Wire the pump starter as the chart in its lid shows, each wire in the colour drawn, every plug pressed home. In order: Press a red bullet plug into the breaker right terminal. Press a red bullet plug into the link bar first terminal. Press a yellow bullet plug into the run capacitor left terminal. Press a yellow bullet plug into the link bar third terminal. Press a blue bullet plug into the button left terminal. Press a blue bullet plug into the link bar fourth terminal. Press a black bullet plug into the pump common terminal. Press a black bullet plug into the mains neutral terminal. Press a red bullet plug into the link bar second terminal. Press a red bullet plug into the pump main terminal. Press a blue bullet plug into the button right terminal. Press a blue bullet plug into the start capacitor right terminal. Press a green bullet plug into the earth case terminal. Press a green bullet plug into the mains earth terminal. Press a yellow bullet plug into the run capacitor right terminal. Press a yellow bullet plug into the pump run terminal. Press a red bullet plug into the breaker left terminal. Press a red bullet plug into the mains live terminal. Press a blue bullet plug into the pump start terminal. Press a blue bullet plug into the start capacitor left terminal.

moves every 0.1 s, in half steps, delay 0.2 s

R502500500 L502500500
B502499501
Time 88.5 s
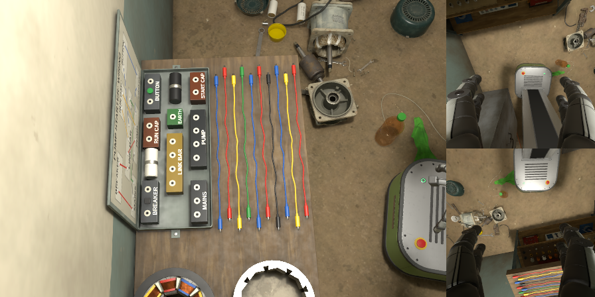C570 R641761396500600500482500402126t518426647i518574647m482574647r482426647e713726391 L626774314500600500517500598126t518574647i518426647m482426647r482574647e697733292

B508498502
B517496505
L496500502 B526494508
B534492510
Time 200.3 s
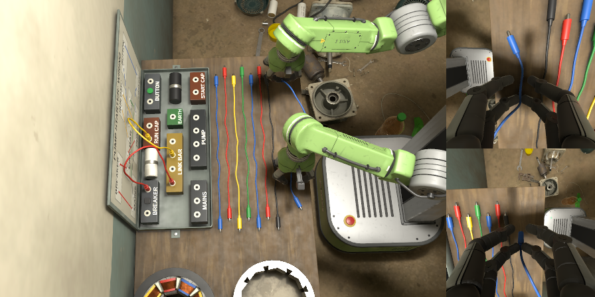C570 R535795411499599514600500502017t518484647i518516647m482508646r482491646e610748415 L540810340500599490400500497016t518516646i518484646m482491645r482509645e613755324

R496498511 L500490498496500499500t500490496i500515494m500516493r500484493
R496498509 L501482494494498501500t500501500i500500501m500500501r500500501
R498498510 L504474491488494500500t500503503m500493502r500507502
R498498510 L504468489482492496500t500505503m500492502r500508502
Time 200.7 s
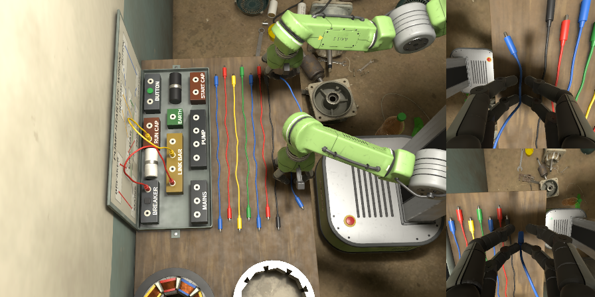C570 R533795414500599514600500502017t518484647i518516647m482508646r482491646e609748415 L540808340500599488400500497000t518509643i518494643m482492645r482508645e613754324

L503472484477490495500m500494501r500506501
L504482478473486494500m500499500r500502500
L505490477471484494500r500499500
L505494475469484493500
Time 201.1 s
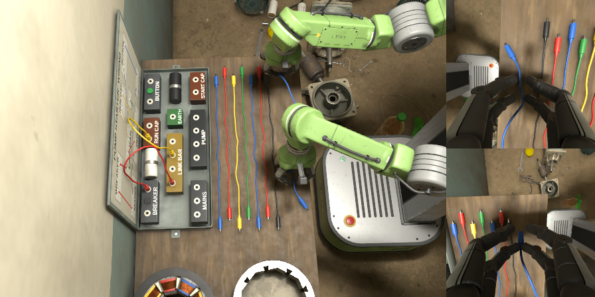C570 R533795415499599514600500502017t518484647i518516647m482508646r482491646e609748415 L541803336505596473401502489012t518514646i518486646m482485647r482515647e610750326

R502498500 L505496475467484493500
L506498473467484493500
L505498475467484493500
L505500475467484493500
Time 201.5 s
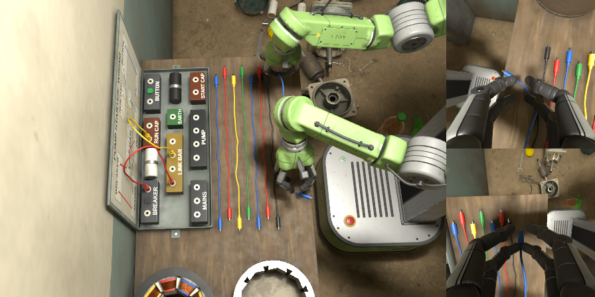C570 R533795415499599514600500502017t518484647i518516647m482508646r482491646e609748415 L542802331513588455402503478012t518514646i518486646m482485647r482514647e604746330

Re498502500 L505500475469484493500e463472519
L505500475471486494500
L503498484480492496500
hold
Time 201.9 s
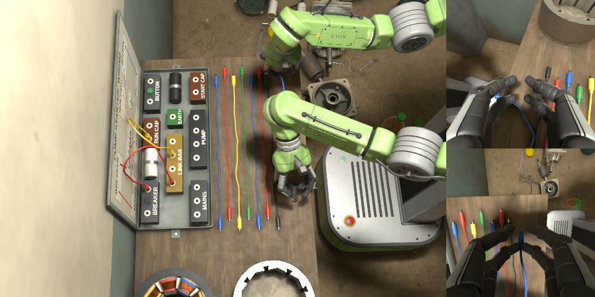C570 R533795415499599514600500502017t518484647i518516647m482508646r482491646e609748415 L543802324524573436406501465012t518514646i518486646m482485647r482514647e597741334

L502498498
hold
hold
hold
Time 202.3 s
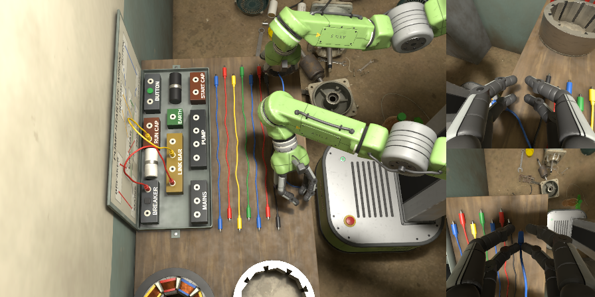C570 R533795415499599514600500502017t518484647i518516647m482508646r482491646e609748415 L543802324526570434407500464012t518514646i518486646m482485647r482514647e596741334

hold
L500498498
hold
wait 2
L504488491513498507500t500505500i500495500m500496500r500505500
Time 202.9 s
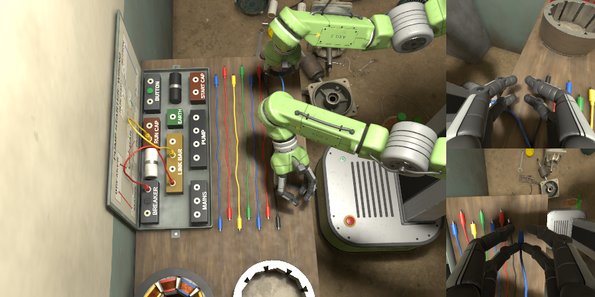C570 R533795415499599514600500502017t518484647i518516647m482508646r482491646e609748415 L543801323526571434407500464012t518514646i518486646m482485647r482514647e596741334

L506476483526496514500
L506470479531494517500m500496500
L506470479531494517500i500498500
L500472482532494515500
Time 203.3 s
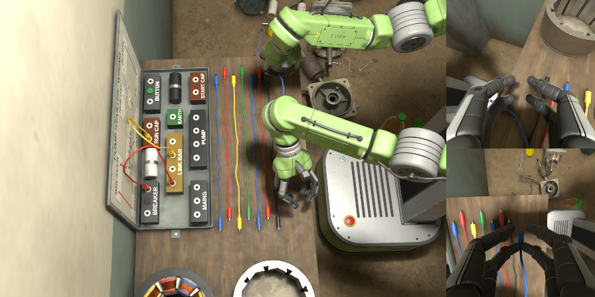C570 R533795415499599514600500502017t518484647i518516647m482508646r482491646e609748415 L543797320520583448408498461021t518519646i518482646m482482647r482519647e602741329

R501496494498502502500 L493476484532496515500
R494478472493512505500e493488496 L482480488532496515500
R487456446486524507500 L477484491532494515500
R483444433481530510500 L473486492531494517500
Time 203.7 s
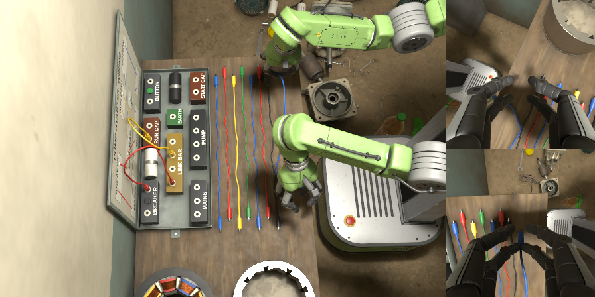C570 R533794413499599512600502499017t518484647i518516647m482508646r482491646e608747415 L541793318513594467409498458022t518519646i518481647m482481647r482519647e608743323

R484444431480530510500 L471486492531494517500
R484442429480532510500 L469486492531496517500
R486444430480532510500 L469486493531496517500
R486446432481530510500 L471488494531494517500
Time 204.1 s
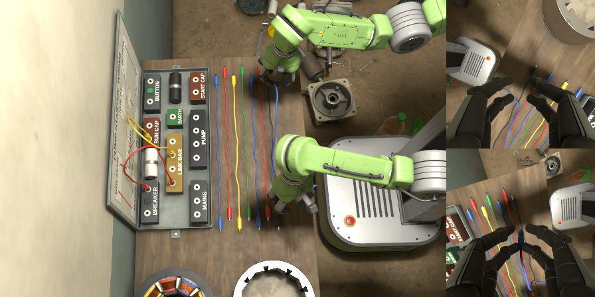C570 R528782398493600499597507476017t518484647i518516647m482508646r482491646e605745413 L534791317502599490411497454022t518519646i518481647m482481647r482519647e608746320

R485446434481530510500 L471488494531494517500
R484442438481530510500 L471488494532496515500
R483438443481528510500 L468488495533496517500
R484436450482526508500 L468488495533494517500
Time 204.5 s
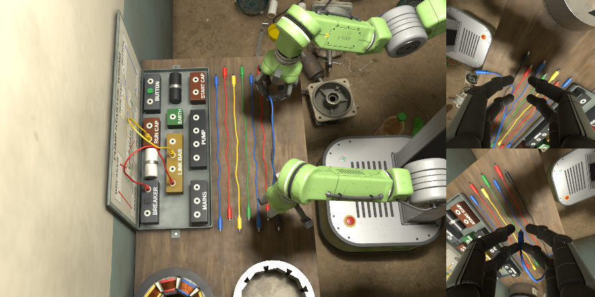C570 R524769382482598488587510451017t518484647i518516647m482508646r482491646e601744410 L526788317490598516413499450022t518519646i518481647m482481647r482519647e606749316

R483436456482524508500 L472490496529494516500
R484434460484524509500 L484492499518498510500
R484434460484524509500 L496494501
R484434460484524507500
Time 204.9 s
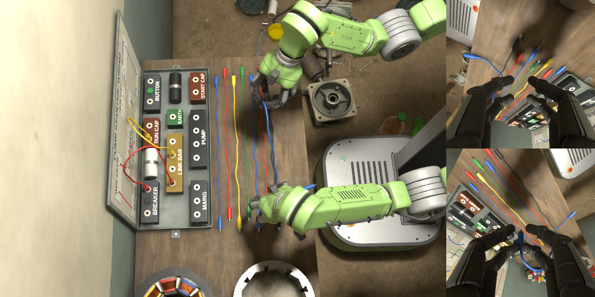C570 R520757373474595481577509437017t518484647i518516647m482508646r482491646e596742406 L521786316481593532415500448022t518519646i518481647m482481647r482519647e605752313

R483438464484524507500
R481440472486522507500
R481446482488518508500 L502500500
R481450492491514506500
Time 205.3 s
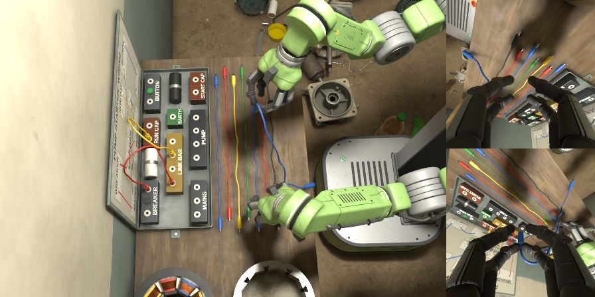C570 R516744366466591477565505424017t518484647i518516647m482508646r482491646e590738402 L521786317481593532415500448022t518519646i518481647m482481647r482519647e605752313

R482452498491514506500
R482454500491514504500
R482456500493512505500
R483460503495508503500
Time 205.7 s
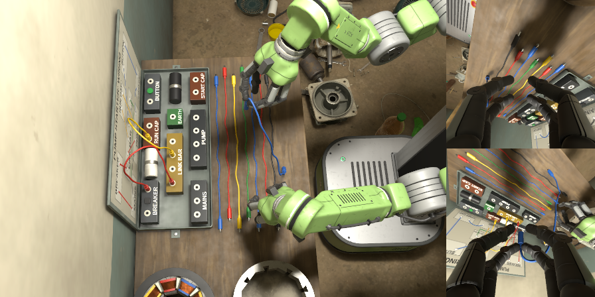C570 R511733364460588475555501417017t518484647i518516647m482508646r482491646e586735400 L521786316481593532415500448022t518519646i518481647m482481647r482519647e605752313

R486464507495506503500
R487468512
R487470514
R487470516
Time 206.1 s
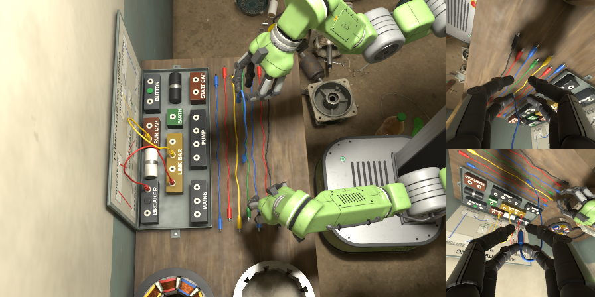C570 R507726365457587474552500415017t518484647i518516647m482508646r482491646e582730400 L521786316481593532415500448022t518519646i518481647m482481647r482519647e605752313

R489474514
R494484509
R499492504
hold
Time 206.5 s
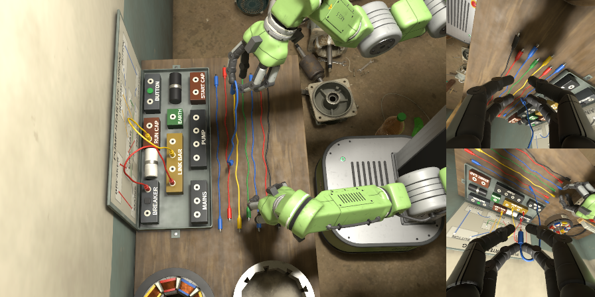C570 R504722367457587474552500415017t518484647i518516647m482508646r482491646e579726400 L521786317481593532415500448022t518519646i518481647m482481647r482519647e605752313

hold
hold
hold
L502498502
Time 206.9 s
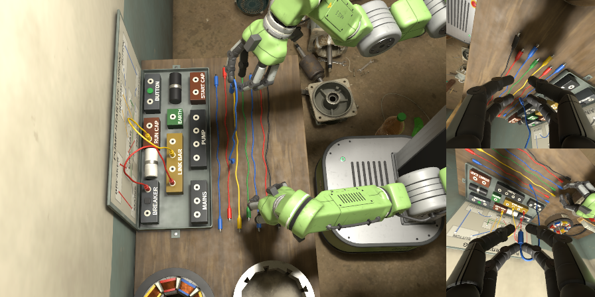C570 R504722367457587474552500415017t518484647i518516647m482508646r482491646e579726400 L521786316481593532415500448022t518519646i518481647m482481647r482519647e605752313

R504498503
hold
hold
R504500501
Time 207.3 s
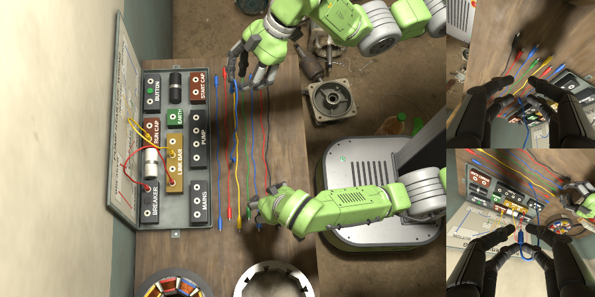C570 R504722367457586474552500415017t518484647i518516647m482508646r482491646e579726400 L521786317481593532415500448022t518519646i518481647m482481647r482519647e605752313

hold
hold
hold
hold
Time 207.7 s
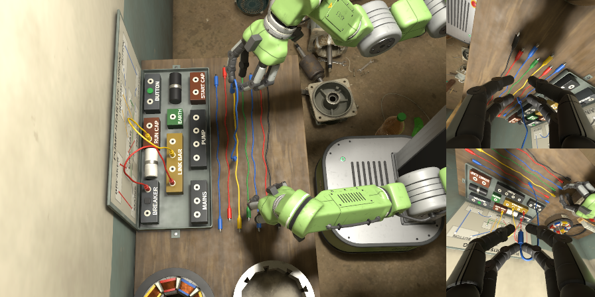C570 R505722367457587474552500415017t518484647i518516647m482508646r482491646e579726400 L521786317481593532415500448022t518519646i518481647m482481647r482519647e605752313

hold
hold
hold
hold
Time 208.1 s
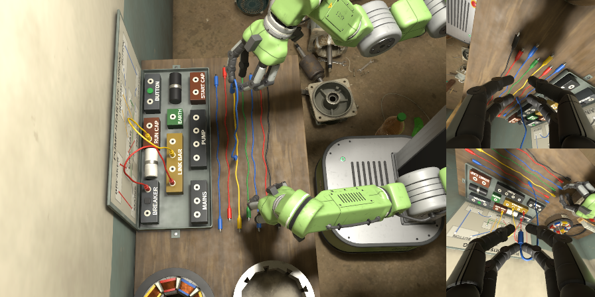C570 R505722367457587474552500415017t518484647i518516647m482508646r482491646e579726400 L521786317481593532415500448022t518519646i518481647m482481647r482519647e605752313

hold
hold
hold
hold
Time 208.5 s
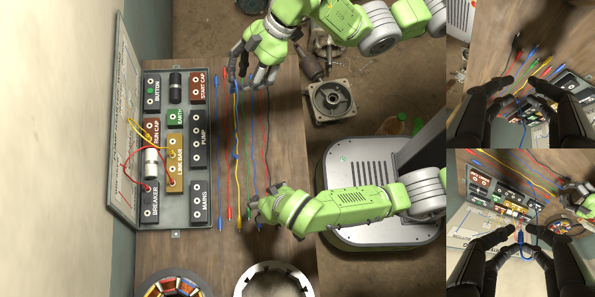C570 R505722367457587474552500415017t518484647i518516647m482508646r482491646e579726400 L521786317481593532415500448022t518519646i518481647m482481647r482519647e605752313

hold
hold
hold
hold
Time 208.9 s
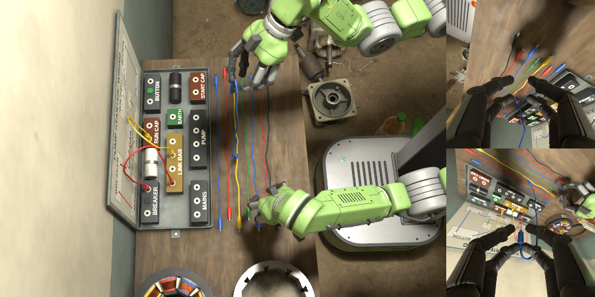C570 R505722367457587474552500415017t518484647i518516647m482508646r482491646e579726400 L521786317481593532415500448022t518519646i518481647m482481647r482519647e605752313

hold
hold
hold
hold
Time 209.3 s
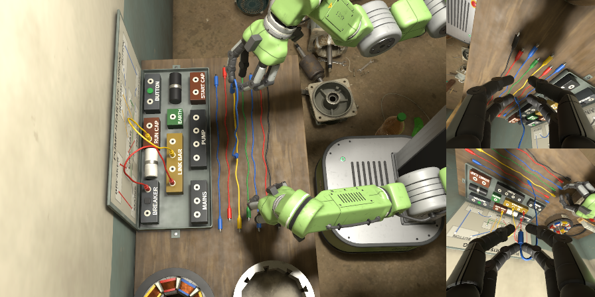C570 R505722367457587474552500415017t518484647i518516647m482508646r482491646e579726400 L521786317481593532415500448022t518519646i518481647m482481647r482519647e605752313

hold
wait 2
R499498506500490500500 L504504519502486502500t500499500i500501500m500502500r500497499
R494496511500478500500e493486515 L509510537503472505500t500492497i500512496m500512496r500487495
R491496514500474500500e494480521 L509512545503466507500t500498500i500502500m500502500r500498500
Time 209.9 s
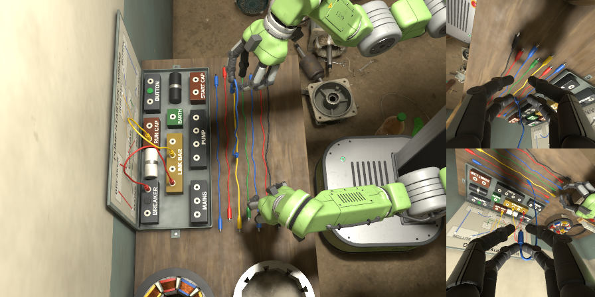C570 R504722367458587473555501416017t518484647i518516647m482508646r482491646e579726401 L521787318479593532417500445022t518519646i518481647m482481647r482519647e606753314

R493498515500474500500e496480520 L509510545505466507500t500494498i500509497m500509497r500492497
R491498514500472500500 L509510545505466507500t500502502i500496502m500496502r500505502
R489498512500472502500 L508512542505468507500
R490498510500474502500 L508512542505468507500
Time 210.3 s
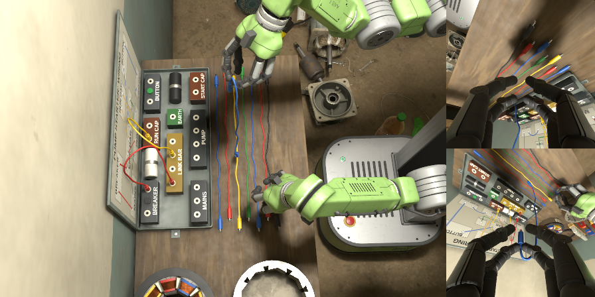C570 R503722370463587466568500427017t518484647i518516647m482508646r482491646e578721405 L522789326469591528431498428009t518513645i518489645m482489645r482511645e615758317

R492498511500474500500 L507512544505466505500
R492498511500474500500 L507512544505466505500m500499500
R490498510500474502500 L507512544505468507500
R490498510500474502500 L505512544505468507500
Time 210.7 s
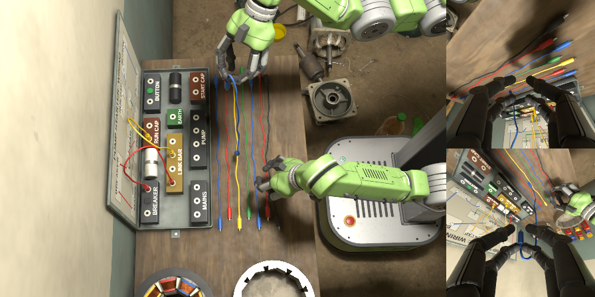C570 R500722371471587460581500442017t518484647i518516647m482508646r482491646e574718408 L523792335459589522450498414016t518516647i518484647m482484647r482516646e622761319

R490496510500474500500 L505512544507466508500
R490496510500474500500 L503514544507468506500
R490498508500474500500 L501512545509470506500
R490498508498474500500 L498514549515472507500
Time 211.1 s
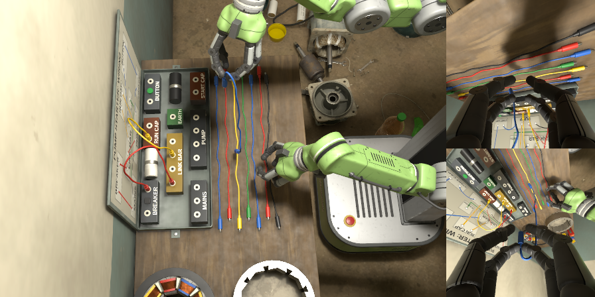C570 R498721373479587455591501458017t518484647i518516647m482508646r482491646e571714410 L523794344450586514472499404016t518516647i518484647m482484647r482516647e627763319

R490498508500472500500 L496516548519476506500
R490498508500472502500 L492516549523478507500
R490498508500474502500 L490516549525478507500
R490498508500474500500 L492516549525480507500
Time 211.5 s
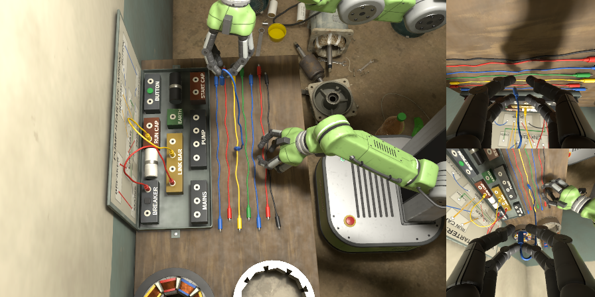C570 R495721375489587451597500478017t518484647i518516647m482508646r482491646e567708412 L522798354445582513491509401016t518516647i518484647m482484647r482516647e627765320

R491496506500474500500 L491516551525480507500
R491496506500474500500 L491516551525480507500
R491496506500476502500 L490514547523480507500
R495498503500486502500 L494508529515488505500
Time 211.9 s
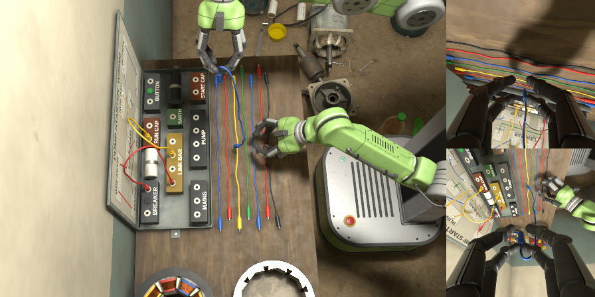C570 R493721376498586450600500497017t518484647i518516647m482508646r482491646e562700413 L519801365438577517505526404016t518516647i518484647m482484647r482516647e627766320

L500502510
hold
R504498499500500500500
hold
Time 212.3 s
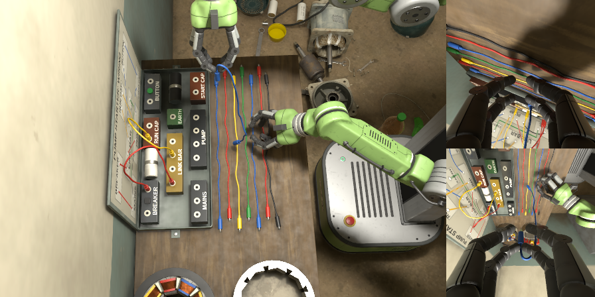C570 R491721377502586450600501506017t518484647i518516647m482508646r482491646e561698413 L518803370435573519511535407016t518516647i518484647m482484647r482516647e626767321

R502498500
hold
hold
hold
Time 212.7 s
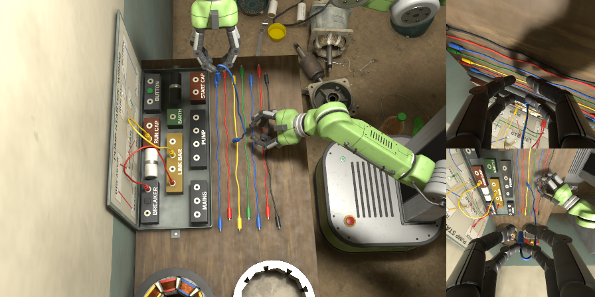C570 R492721377502586450600501506017t518484647i518516647m482508646r482491646e561698413 L518803370435573520511535407016t518516647i518484647m482484647r482516647e626767321

L500500498
hold
hold
L502498498
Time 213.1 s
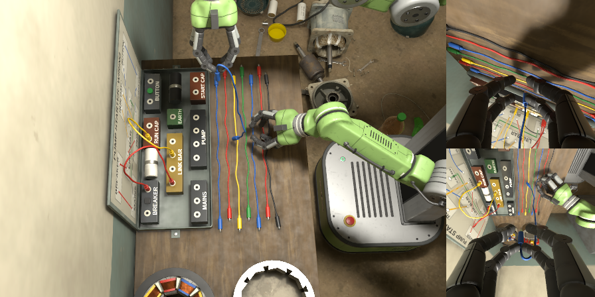C570 R492721377502586450600501506017t518484647i518516647m482508646r482491646e561698413 L518803370435573520511535407016t518516647i518484647m482484647r482516647e626767321

hold
hold
hold
hold
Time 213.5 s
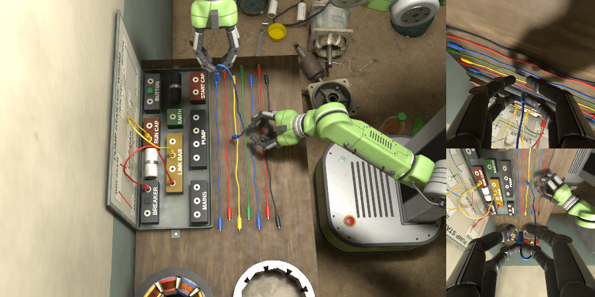C570 R491721377502586450600501506017t518484647i518516647m482508646r482491646e561698413 L518803369435573520511535407016t518516647i518484647m482484647r482516647e626767321

hold
hold
hold
hold
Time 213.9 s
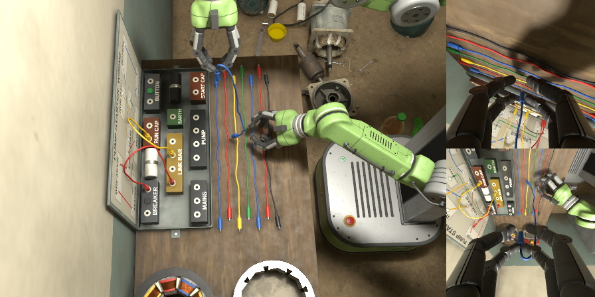C570 R492721377502586450600501506017t518484647i518516647m482508646r482491646e561698413 L518803369435573520511535407016t518516647i518484647m482484647r482516647e626767321

hold
hold
hold
hold
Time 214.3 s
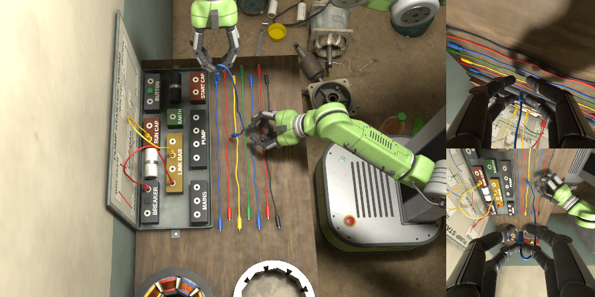C570 R492721377502586450600501506017t518484647i518516647m482508646r482491646e561698413 L518803369435573520511535407016t518516647i518484647m482484647r482516647e626767321

hold
hold
L488498498
L477498495
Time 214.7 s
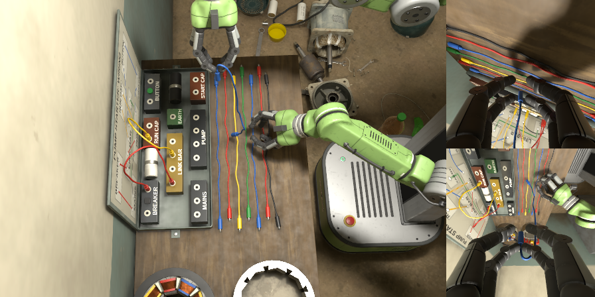C570 R492721377502586450600501506017t518484647i518516647m482508646r482491646e561698413 L518803369435573520511535407016t518516647i518484647m482484647r482516647e626767321

L471498494
L473498494
L477498495
L482496496
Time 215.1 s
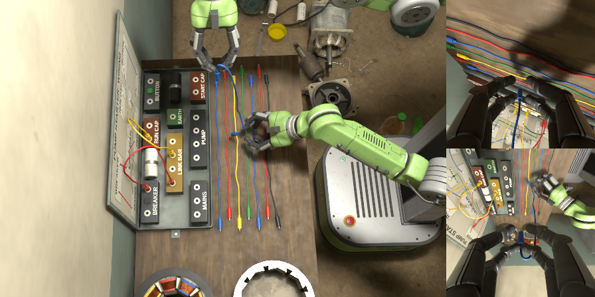C570 R491721377502586450600501506017t518484647i518516647m482508646r482491646e561698413 L512803368435573520511535407016t518516647i518484647m482484647r482516647e622766323

L486496497
L488496498
hold
hold
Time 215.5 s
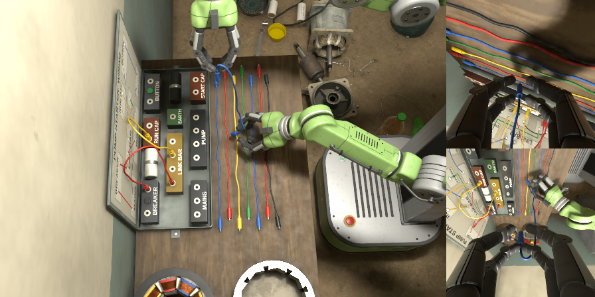C570 R492721377502586450600501506017t518484647i518516647m482508646r482491646e561698413 L508802368435573520511535407016t518516647i518484647m482484647r482516647e619766324

hold
L498500502
L493502503
hold
hold
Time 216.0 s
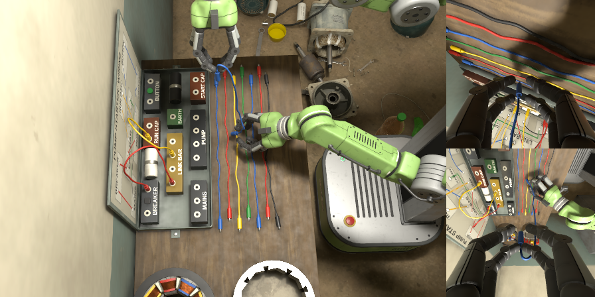C570 R492721377502586450600501506017t518484647i518516647m482508646r482491646e561698413 L507803368435573520511535407016t518516647i518484647m482484647r482516647e618766324

L502498500
hold
hold
hold
L504500501
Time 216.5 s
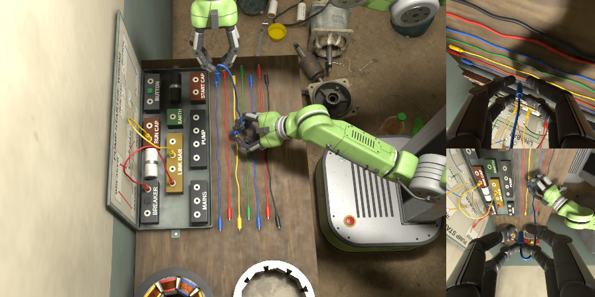C570 R492721377502586450600501506017t518484647i518516647m482508646r482491646e561698413 L507803368435573520511535407016t518516647i518484647m482484647r482516647e618766324

L505500503
hold
hold
hold
L504498501
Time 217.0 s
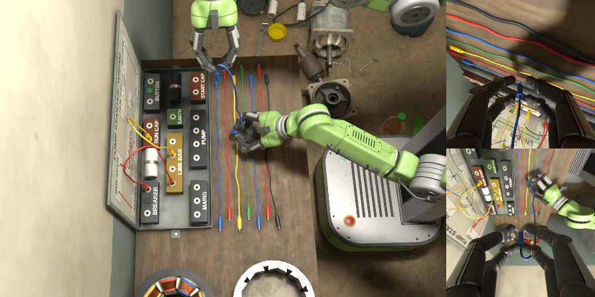C570 R492721377502586450600501506017t518484647i518516647m482508646r482491646e561698413 L507803369435573520511535407016t518516647i518484647m482484647r482516647e618766324

L505498503
hold
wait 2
L502500498m500514497r500486497
hold
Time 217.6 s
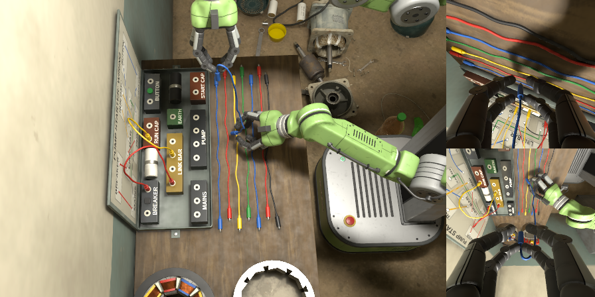C570 R492721377502586450600501506017t518484647i518516647m482508646r482491646e561698413 L508803369435573520511535407016t518516647i518484647m482484647r482516647e618766324

Lm500511497r500489497
Lm500510496r500490496
L502498500m500516492r500485493
Lm500520489r500480490
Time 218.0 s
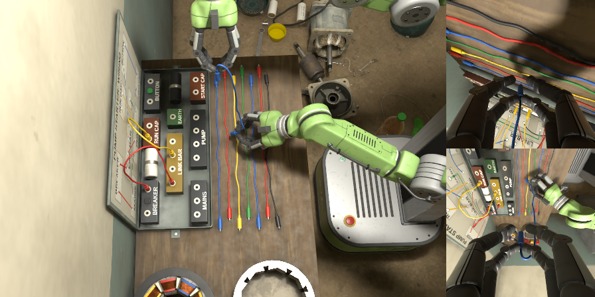C570 R491721377502586450600501506017t518484647i518516647m482508646r482491646e561698413 L508803369435573520511535407016t518516647i518484647m482491646r482509646e619766324

Lm500523487r500477487
hold
hold
L513464486490510490500
